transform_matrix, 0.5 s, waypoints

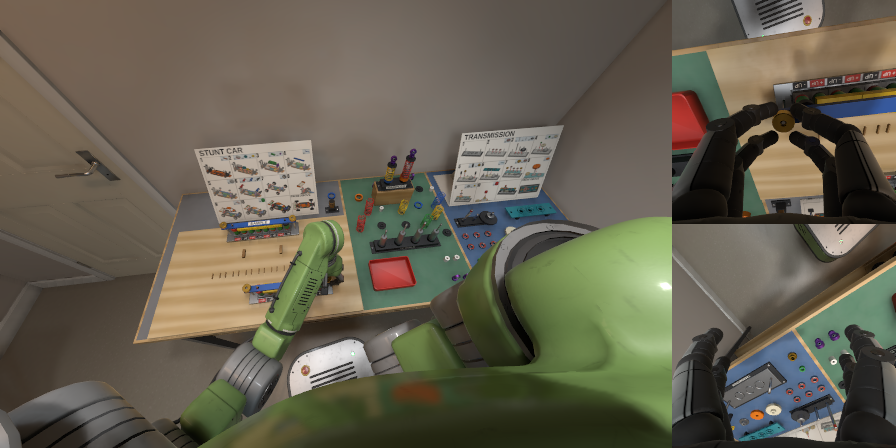R 112 -566 178, 0 0 -100, 68 73 0, 126, tips 18 -74 147, 18 74 147, -18 74 147, -18 -74 147. L 345 -67 102, 0 0 -100, 32 95 0, 12, tips 18 14 147, 18 -14 146, -18 -14 147, -18 14 147. Base. Camera 98 -23 792, 52 -16 -84, -29 -96 0
right matrix: -0.731 0.683 0.000 0.112 0.683 0.731 -0.001 -0.566 -0.001 0.000 -1.000 0.178; gripper: 0.126; thumb: 0.018 -0.074 0.147; index: 0.018 0.074 0.147; middle: -0.018 0.074 0.147; ring: -0.018 -0.074 0.147
left matrix: -0.947 0.320 0.003 0.345 0.320 0.947 -0.002 -0.067 -0.004 -0.001 -1.000 0.102; gripper: 0.012; thumb: 0.018 0.014 0.147; index: 0.018 -0.014 0.146; middle: -0.018 -0.014 0.147; ring: -0.018 0.014 0.147
base: 0.000 0.000 0.000

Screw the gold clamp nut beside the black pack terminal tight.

right matrix: -0.731 0.683 0.000 0.112 0.683 0.731 0.000 -0.566 0.000 0.000 -1.000 0.178
left matrix: -0.694 -0.720 -0.003 0.345 -0.720 0.694 0.000 -0.068 0.002 0.002 -1.000 0.102
